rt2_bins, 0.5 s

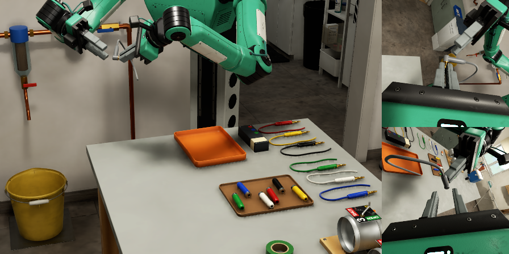R 724 147 1198, 0 93 -37, 43 33 84, 30. L 713 218 1192, 7 -82 -57, -72 -43 54, 5. Camera 2023 1329 1752, -75 -51 -41, -56 83 0

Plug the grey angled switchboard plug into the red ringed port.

0 129 151 122 126 126 130 200 128 128 128 128 128 128 255
